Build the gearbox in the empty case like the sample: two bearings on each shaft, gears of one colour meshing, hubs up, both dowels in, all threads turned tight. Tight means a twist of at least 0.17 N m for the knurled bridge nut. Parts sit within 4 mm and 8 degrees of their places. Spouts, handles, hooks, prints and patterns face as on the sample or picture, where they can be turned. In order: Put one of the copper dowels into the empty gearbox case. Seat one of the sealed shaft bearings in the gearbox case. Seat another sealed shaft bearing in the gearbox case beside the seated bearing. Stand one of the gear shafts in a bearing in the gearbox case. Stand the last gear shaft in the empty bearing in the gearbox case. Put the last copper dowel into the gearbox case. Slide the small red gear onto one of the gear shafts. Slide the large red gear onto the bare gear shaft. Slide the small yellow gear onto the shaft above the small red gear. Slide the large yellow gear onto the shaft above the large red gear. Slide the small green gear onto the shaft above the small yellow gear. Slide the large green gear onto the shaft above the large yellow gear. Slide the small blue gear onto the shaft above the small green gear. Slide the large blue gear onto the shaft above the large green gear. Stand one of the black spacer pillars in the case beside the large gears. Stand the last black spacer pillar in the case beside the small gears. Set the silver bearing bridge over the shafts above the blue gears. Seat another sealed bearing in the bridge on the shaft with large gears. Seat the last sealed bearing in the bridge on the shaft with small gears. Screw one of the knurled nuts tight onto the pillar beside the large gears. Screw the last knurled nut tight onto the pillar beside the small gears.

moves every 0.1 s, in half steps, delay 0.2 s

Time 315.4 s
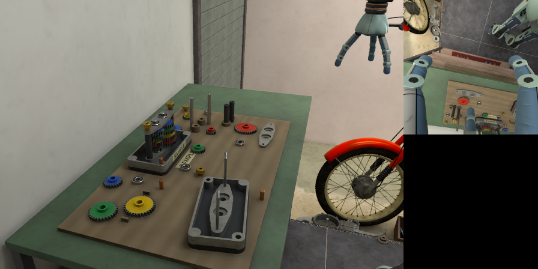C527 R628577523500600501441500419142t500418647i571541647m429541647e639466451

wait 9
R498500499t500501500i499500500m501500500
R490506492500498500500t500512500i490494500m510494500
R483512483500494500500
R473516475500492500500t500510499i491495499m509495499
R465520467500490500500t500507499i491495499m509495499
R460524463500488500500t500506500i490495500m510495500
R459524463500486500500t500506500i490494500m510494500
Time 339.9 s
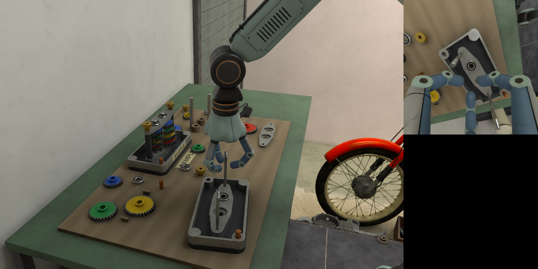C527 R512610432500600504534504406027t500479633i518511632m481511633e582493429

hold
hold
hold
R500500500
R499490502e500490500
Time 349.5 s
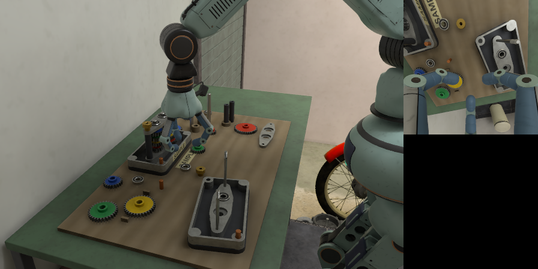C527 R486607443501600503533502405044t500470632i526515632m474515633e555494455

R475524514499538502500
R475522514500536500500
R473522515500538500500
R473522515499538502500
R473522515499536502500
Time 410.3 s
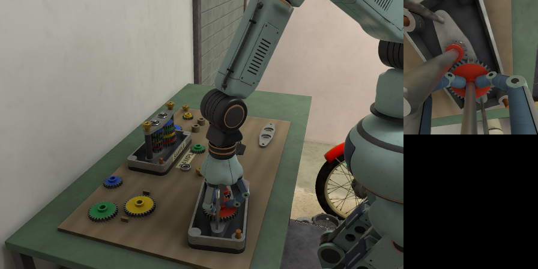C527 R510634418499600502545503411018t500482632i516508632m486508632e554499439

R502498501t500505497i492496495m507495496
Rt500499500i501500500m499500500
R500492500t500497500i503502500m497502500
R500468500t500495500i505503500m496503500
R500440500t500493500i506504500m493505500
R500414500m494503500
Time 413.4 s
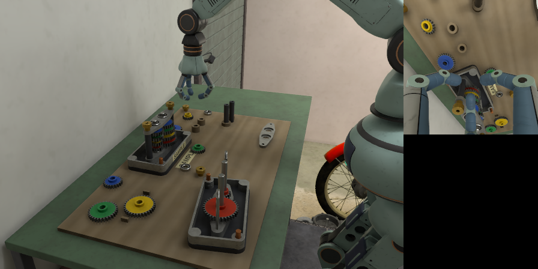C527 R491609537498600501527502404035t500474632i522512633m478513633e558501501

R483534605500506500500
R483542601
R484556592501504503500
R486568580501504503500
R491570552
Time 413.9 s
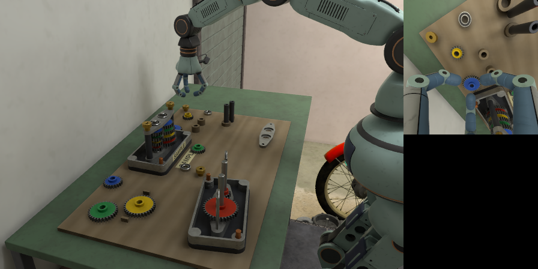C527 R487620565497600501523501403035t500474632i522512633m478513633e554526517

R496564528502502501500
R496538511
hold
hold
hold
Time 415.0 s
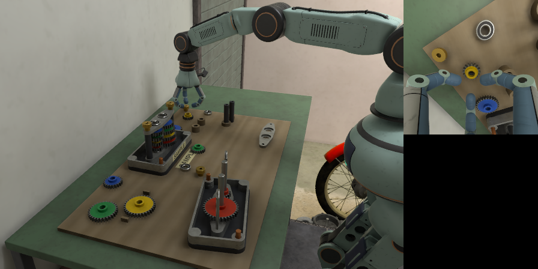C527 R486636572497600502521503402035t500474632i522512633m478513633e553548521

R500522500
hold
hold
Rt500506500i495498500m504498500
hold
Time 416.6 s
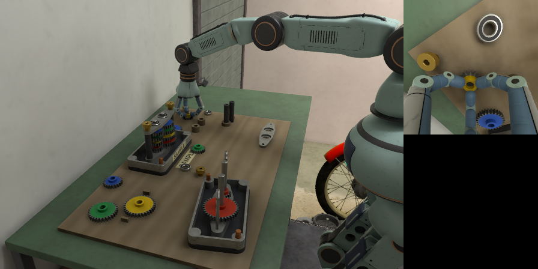C527 R486643572496600503521504402019t500481632i514509632m485508632e553552521

R504458472t500515490i481488484m519490484
R509448450t500514491i482488485m518491486
R515442427500498500500t500516489i480487482m520489483
R520446409t500517487i478485479m522488480
R521452401498496499500t500519486i476484477m524487478
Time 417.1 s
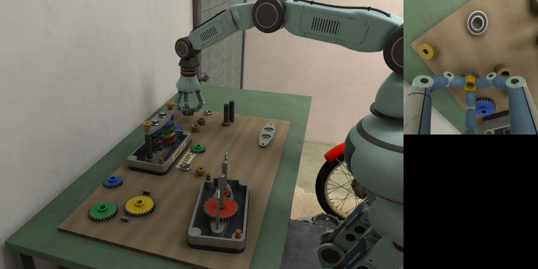C527 R487633564496600503521504402019t500481632i514509632m485508632e553528516

R520458398
R520462398499498497500
R520466398499496497500
R520468396
R520468396498498499500
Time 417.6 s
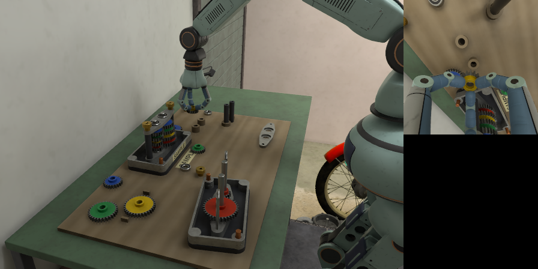C527 R493620534496600503525504403019t500481632i514509633m485508632e556503501

R520470396498496499500
R521470395
R520472396498498499500
R520474398498496499500
R519474396
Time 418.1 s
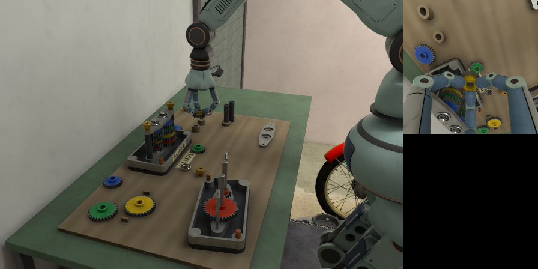C527 R498612508496600502527504404019t500481632i514509633m485508632e562489486

R519474394498498499500
R521476395500496500500
R520476396
R519478394498498499500t500519485i477483476
R519480394498498499500
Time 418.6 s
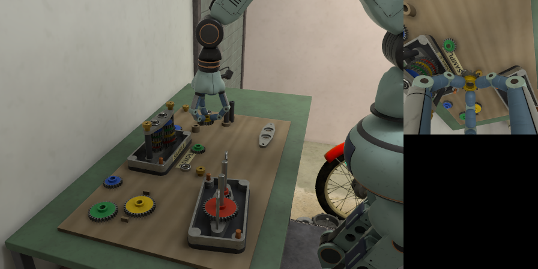C527 R505605476495600503530504405019t500481632i514509633m485508632e568480471

R520482392498496499500
R520486392498496499500
R521492395498496499500
R519500400
R516514420
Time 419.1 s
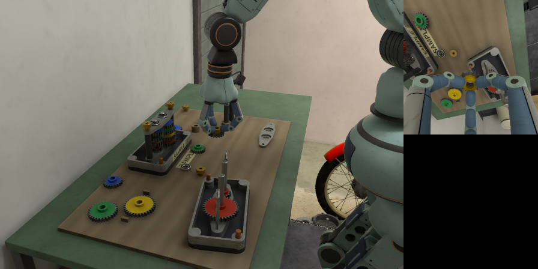C527 R510601449495600502532503405019t500481632i515509633m485508632e572476459

R511526444498498499500
R504520472
hold
hold
hold
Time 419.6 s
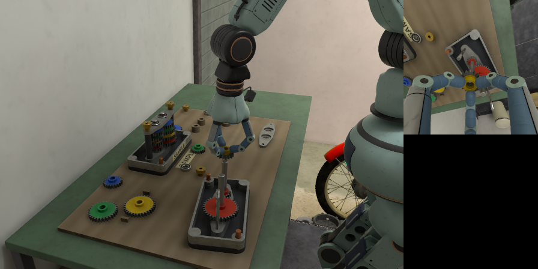C527 R513605433496600501534503406019t500481632i515509633m485508632e571478452

R499512497
R499524497502500501500
R499524497
R501518498
R500510500
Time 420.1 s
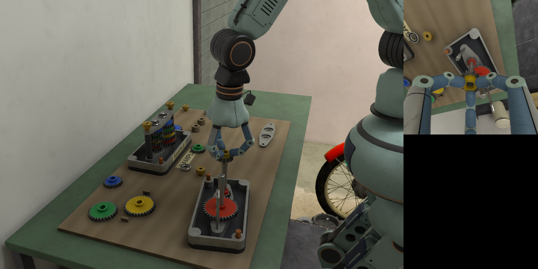C527 R513608433496600502534503406019t500481632i515509633m485508632e569480451

hold
hold
Ri477482476
R500502500
R500524500
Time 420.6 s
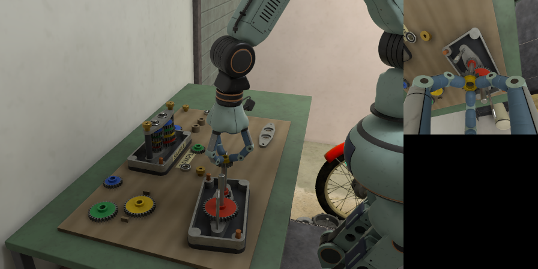C527 R513610432495600502534503406019t500481632i515509633m485508632e568481451

R498552499
R498570499
R499574497
R501556498t500520484i474487475m519484480
R500536500
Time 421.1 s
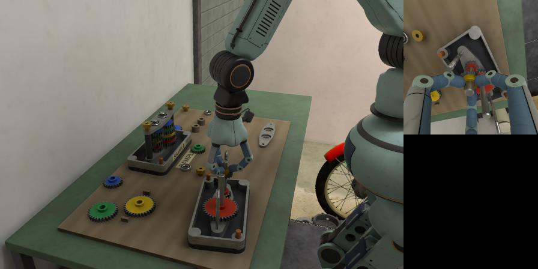C527 R512624432496600502534503406019t500481632i517505633m488510631e560489449

R502516501
hold
hold
R500502500t500515490i479490483m516488486
R500500500t500506497i492496495m506495496
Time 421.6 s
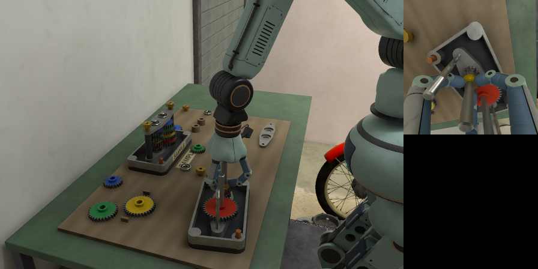C527 R512629432495600502534503406019t500481632i517505633m488510632e558492448

R500498500t500499500i501500500m499500500
R500492500t500497500i503502500m497502500
R500468500t500495500i505503500m495503500
R500440500t500493500i507506500m491504500
R502416501t500496500i504505500m493502501
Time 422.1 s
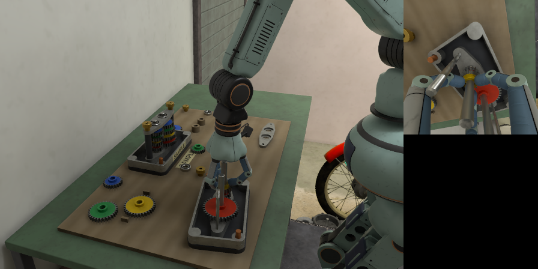C527 R512625432495600502534503406024t500478632i519507633m486511632e559490448

R497406501i501504500m495501501
R478422500500502500500
R453450499501504498500
R427492500499506497500m499500500
R406526500499506497500
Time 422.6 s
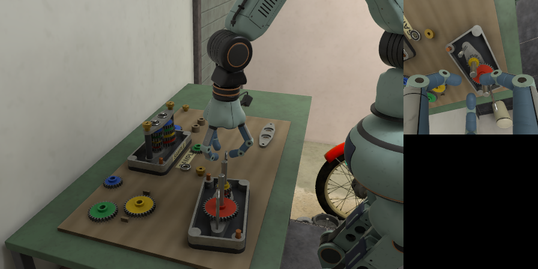C527 R508605432495600502533503406035t500474632i522512633m479513633e568480452

R400548503499508497500
R404556500498508499500
R406562500498506499500
R406564500498506499500
R408564501499506502500
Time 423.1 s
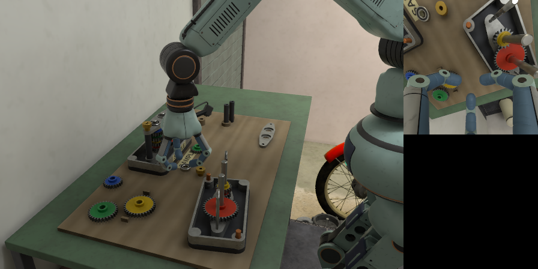C527 R482617432499600501527501404035t500474632i522512633m478513633e550502450

R409562502499506502500
R423554500499506502500
R440544500499506502500
R466524500
R489508500499500502500
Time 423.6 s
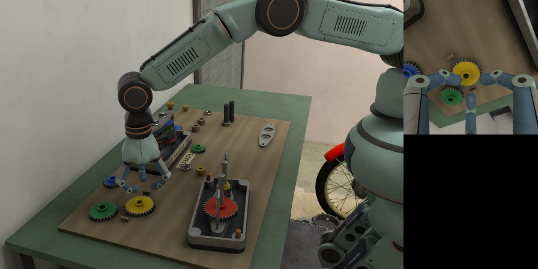C527 R460632432500600500521500402035t500474632i522512633m478513633e538533449

hold
R500502500
hold
R500504500
R500524500
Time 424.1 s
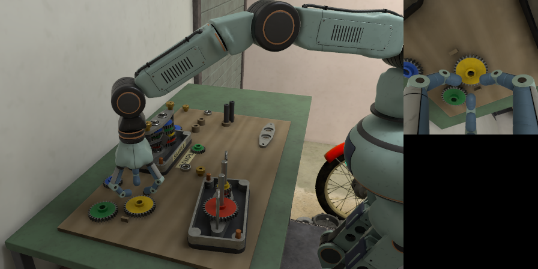C527 R459633432499600500521500402035t500474632i522512633m478513633e537535449

R500546500
R500550500
R500540500
R500522500
R500506500500500500500
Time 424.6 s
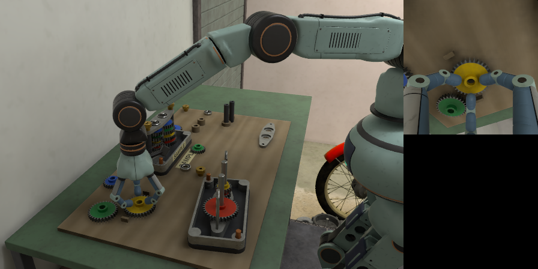C527 R459643432499600500521500402035t500474632i522512633m478513633e536543449

Ri500501500
hold
Rt500505500i495498500m504497500
hold
Rm504497500
Rt500503500i495497500m505497500
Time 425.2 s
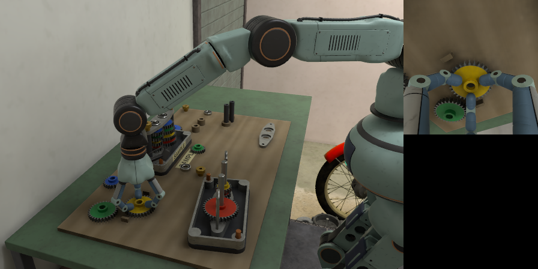C527 R459643432499600500521500402028t500478632i519511633m481511633e536543449

Rt500503500
Rt500503500i500499500m505498500
Rt500502498i495497497m505497497
Rt500510493i485491488m515492488
Rt500514490i479488483m519489483
Ri481489485m518490485
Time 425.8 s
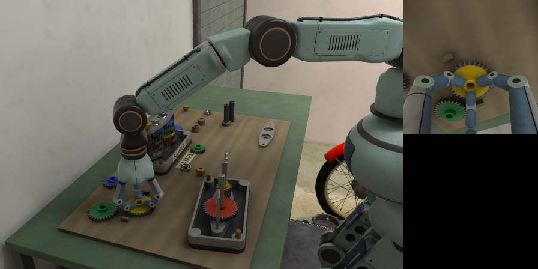C527 R459643432499600500521500402020t500481632i516509633m485509633e536543449

R500496500t500513492
R500488500
R503474499
R512452496t500514490i480488483m521490483
R526432493500498500500t500516488i478486480m523488480
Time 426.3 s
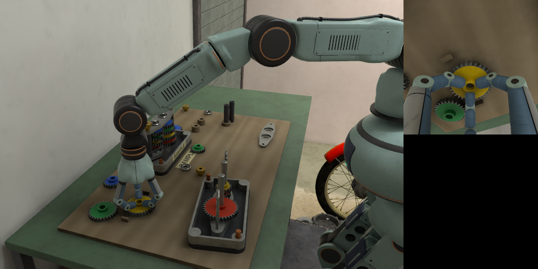C527 R459642432499600500521500402019t500481632i514509632m485507632e537541449

R546420487500496500500t500518486i476485477m525487477
R560416482500496500500t500518487
R572420479500494500500
R579428479501494498500
R581432478501494498500
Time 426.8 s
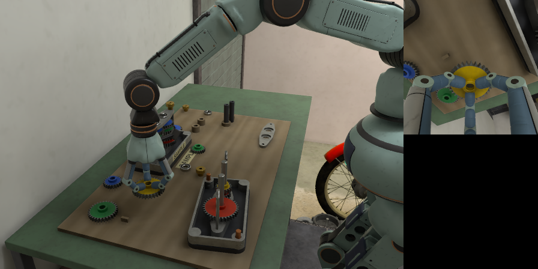C527 R472621428498600499524500403019t500482632i514509632m485507632e545512448

R585436475501494498500
R588440476499494497500
R589446474499492497500
R587458475501492498500
R582472476500494500500
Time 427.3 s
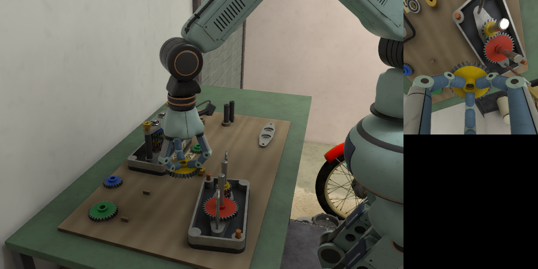C527 R493606423498600499529500404019t500482632i514509632m485507632e561488447

R561498481500496500500
R538520491501496498500i477484478m526488477
R516520498
hold
hold
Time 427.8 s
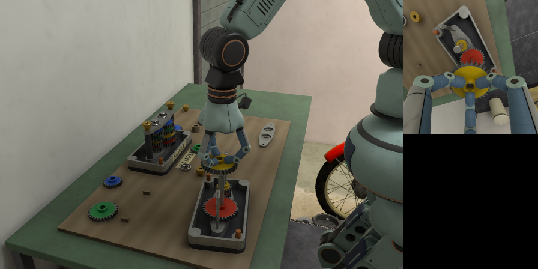C527 R510605418498600500534500406019t500482632i514509632m485507632e568482446

hold
R501510498
R503524499
R503526499
R500518500
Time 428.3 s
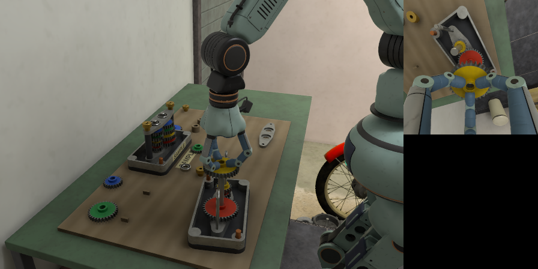C527 R510608418499600500534500406019t500482632i514509632m485507632e566484445

hold
R500500500
hold
hold
R500526500i478483477m526489476
R500556500
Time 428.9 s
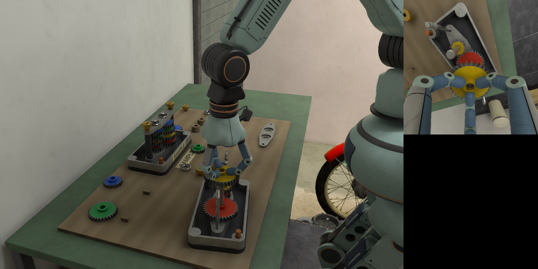C527 R510611418499600500534500406018t500482632i514509632m485507632e565485444

R500568500
R500562500
R500546500500494500500
R500524500500488500500
R502512501502484501500
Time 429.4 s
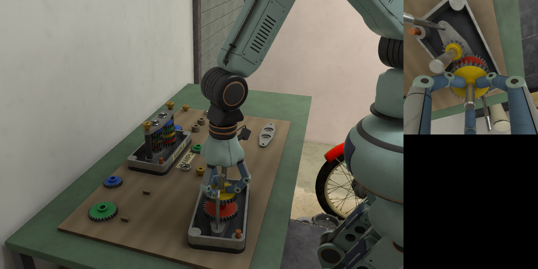C527 R510626418499600500534500406019t500482632i514509632m485507632e557494441

R502510501502486501500
R500506500500492500500
R500502500
hold
hold
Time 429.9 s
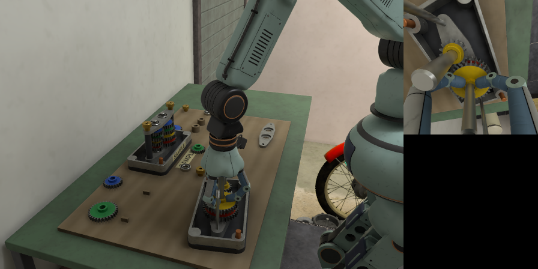C527 R510630418499600500544501410019t500482632i514509632m485507632e556496441

Rt500510494i487490490m515494490
Rt500501500i499500500m501500500
R500496500t500498500i502501500m498501500
R500492500t500496500i503502500m496502500
R500470500t500492499i507504499m493504499
R500444500t500494500m494504500
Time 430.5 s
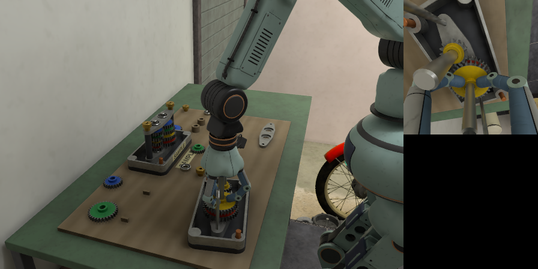C527 R510629418499600500544500410023t500479632i516510633m483509633e557496441

R502418501t500497500i505502500m496503500
R500404504
R497414518m500501500
R494436538500502500500
R487466568500506500500
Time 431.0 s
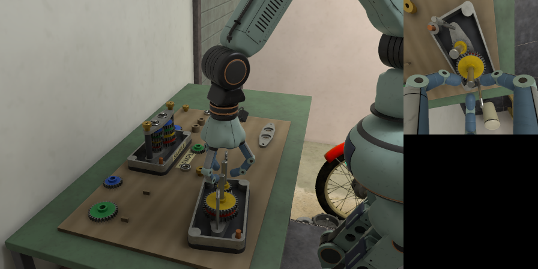C527 R510606421499600500544501410036t500474632i522513632m478513632e566483446

R485492590500508500500
R485514601501508498500
R484524603501508498500
R482532602500508500500
R483536601500508500500
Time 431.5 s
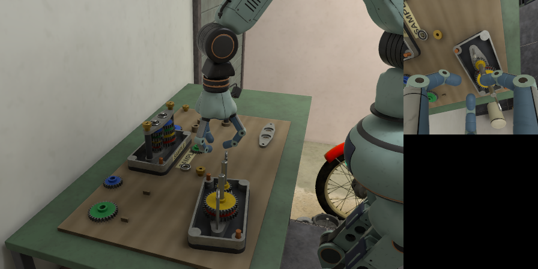C527 R506607446499600499537500407036t500474632i522513632m478513632e566481458

R486540598500508500500
R485542599502510501500
R484542597502508501500
R484542599500508500500
R484542597500508500500
